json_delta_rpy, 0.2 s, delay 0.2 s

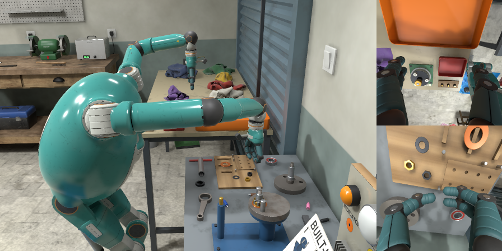R 605 -8 60, 0 1 -100, -24 97 1, 13, tips 0 -15 129, 12 15 131, -12 14 130. L 362 499 252, 1 0 -100, 0 -100 0, 126, tips 0 75 145, 12 -74 147, -12 -74 147. Base. Camera 344 -1220 726, 0 92 -38, 100 -1 -2

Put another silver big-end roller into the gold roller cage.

{"right": {"position": {"x": 1.1, "y": -0.6, "z": -15.4}}}
